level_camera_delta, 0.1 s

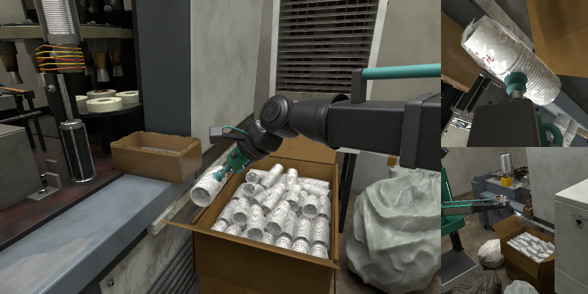R -13 266 502, -64 73 23, 42 58 -69, 0. Camera 945, -1 36 93, 100 2 0

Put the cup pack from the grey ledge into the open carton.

R521522546497502493500
